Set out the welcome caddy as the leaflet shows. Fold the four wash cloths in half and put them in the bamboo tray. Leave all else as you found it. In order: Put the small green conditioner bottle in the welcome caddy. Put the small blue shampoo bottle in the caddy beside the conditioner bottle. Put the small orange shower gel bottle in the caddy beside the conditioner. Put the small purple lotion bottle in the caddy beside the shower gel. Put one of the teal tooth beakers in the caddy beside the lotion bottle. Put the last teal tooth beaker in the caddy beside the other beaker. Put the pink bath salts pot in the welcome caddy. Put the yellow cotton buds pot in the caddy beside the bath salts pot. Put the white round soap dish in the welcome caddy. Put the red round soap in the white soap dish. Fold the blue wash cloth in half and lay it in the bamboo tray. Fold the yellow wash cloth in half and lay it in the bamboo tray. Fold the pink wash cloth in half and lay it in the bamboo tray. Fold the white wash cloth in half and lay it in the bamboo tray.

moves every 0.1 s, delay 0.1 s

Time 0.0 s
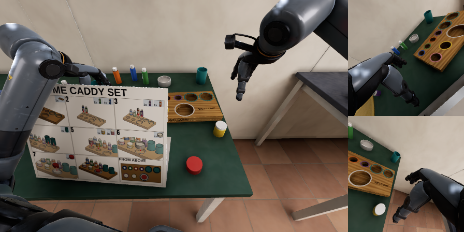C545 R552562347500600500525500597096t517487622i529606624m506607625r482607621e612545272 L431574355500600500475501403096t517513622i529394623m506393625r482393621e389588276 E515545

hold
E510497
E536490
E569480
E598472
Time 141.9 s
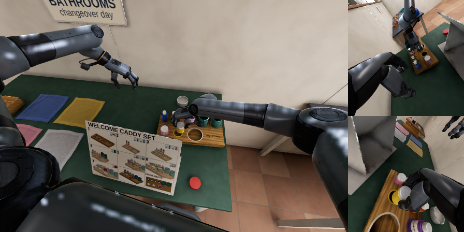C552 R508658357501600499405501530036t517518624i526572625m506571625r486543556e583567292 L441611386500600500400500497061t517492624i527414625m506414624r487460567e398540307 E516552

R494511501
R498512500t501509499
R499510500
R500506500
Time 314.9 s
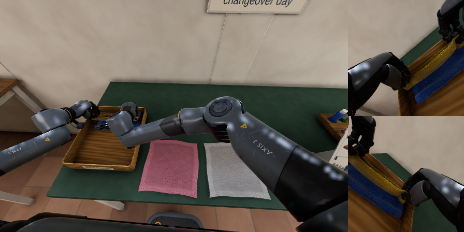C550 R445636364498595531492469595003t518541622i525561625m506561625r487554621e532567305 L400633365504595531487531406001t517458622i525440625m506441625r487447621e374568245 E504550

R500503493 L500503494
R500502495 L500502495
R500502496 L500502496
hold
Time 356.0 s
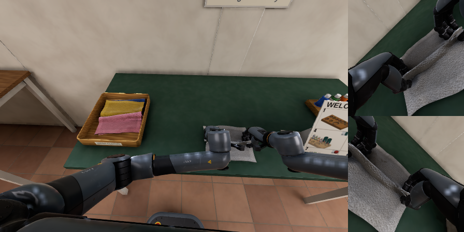C550 R592654336500600501493499600022t517529622i525567624m506568624r485569621e627547254 L547653339501600501486501401022t517471623i525433624m506432624r485431621e456609288 E504550

Rt500492502i500503501m500501501r500499500 Lt500507501i500497501m500499501r500501500
Lt500506501m500500501
Rt500503500i500499500r500494500 Lt500496500i500500501r500505500
Rt501513497i500494499m500497499 Lt501484496i500506498m500503499
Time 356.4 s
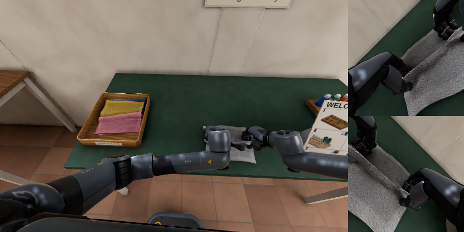C550 R592654336500600501493499600026t517526624i525568625m506568624r486568621e627546254 L547653339501600501486501401026t517475623i525432624m506432624r486432621e456609288 E504550

Rt502523493i499489497m500494498 Lt503472491i499513496m500506498
Rt504531488i499483495m500491497 Lt504470488i499516495m500509497r500502500
Rt503523490i499486495m500491498r500498500 L499501500t503480491i499512496r500502500
Rt502516493i499488496r500497500 Lt502486494i499511497m500507498r500503500
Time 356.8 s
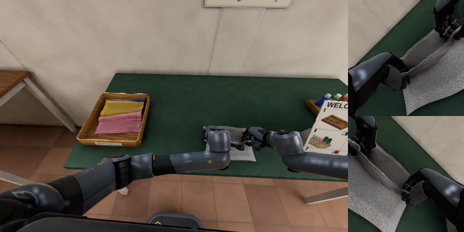C550 R592654336500600501493499600004t518542619i525562623m506564623r486564621e626547253 L547653338501600501486501401002t518456618i525439622m506436623r486436621e456609287 E504550

Rt502513495i499489497 Lt501488495r500503500
R501501500r500497500 Lm500506499r500503500
Rm500494498r500497500 Lt501488495r500503500
Rt502516493i499487496m500493498 Lt502485494i499513496m500507498
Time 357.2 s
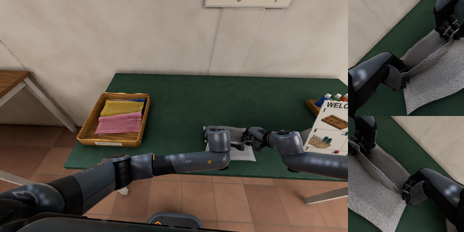C550 R592654336500600501493499600003t518542620i525562624m506562623r486560621e626547254 L547653339501600501486501401001t518455619i525438623m506438624r486440621e456609287 E504550

Rt502519491i499485495m500492497 Lt502483492i499515495m500508497r500502500
Rt503520490i499484494m500491497 Lt502482491
Rt503521490r500499500 Lt503481491i499516494m500509497r500501500
Ri499483494 Lr500501500
Rt503522490m500491497 Li499517494r500501500
Rr500499500 Lr500501500
Rt503522489i499482493m500490496 Lt503481490m500510496r500501500
Rt503523489r500498500 Lt503480490i499518493r500501500
hold
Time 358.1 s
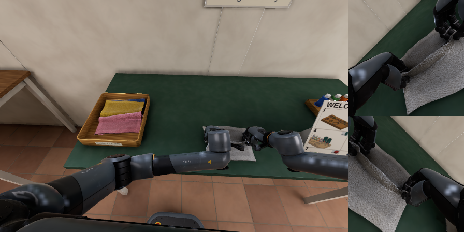C550 R592654336500600501493499600002t518543621i525562624m506561624r487557621e626547254 L547653339501600501486501401000t518455620i525439624m506439624r487443621e456609287 E504550

hold
R501501500m500489496 L500501500
R501499500t503523488i498481493 L500499500
R501496500 L499496500
R501492500 L499492500r500501500e499497504
R500488500t503524488r500499500 L500488500e499496505
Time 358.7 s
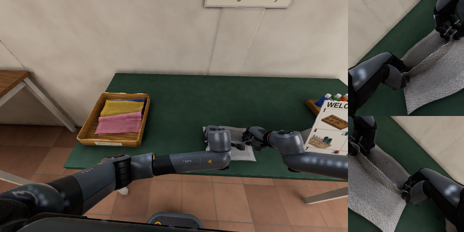C550 R592653336500600501493499600001t518543621i525562625m506561625r487556621e626546253 L547652338501600501486501401000t518455620i525439624m506440624r487444621e456609287 E504550

R499484500m500489496 L500485500
R499483500 L500483500
R499482500i498480492 L499482500
R498480501m500489495r500499500 L498481501
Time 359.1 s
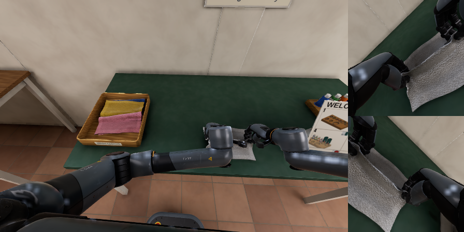C550 R592646336500600501493499600001t518543621i525561625m506560625r487555621e626541250 L547645338501600500486501401000t518455620i525439624m506440624r487444621e456608289 E504550

R496479502 L496479502
R494477503t503525487 L494477502
R492476503 L491477503
R490477504 L489477504e494495508
